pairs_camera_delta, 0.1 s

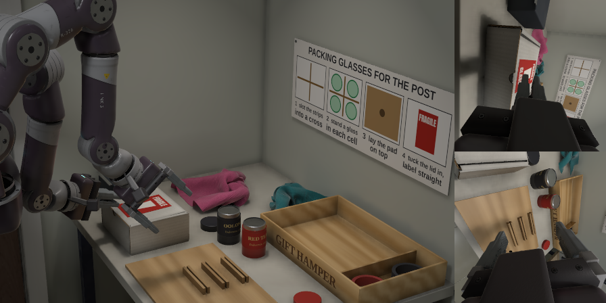R -124 120 1562, 56 58 59, 66 -74 10, 94. L -266 111 1728, 63 10 77, 34 -93 -16, 9. Base. Camera 838, 1 -93 -36

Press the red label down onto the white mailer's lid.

R: position x=+0 y=+0 z=+0 | L: position x=+6 y=-5 z=+2 rotation rx=-4.0 ry=+1.7 rz=+3.9 grip=-9 | base forward=+0 left=+0 turn_left=+0.0
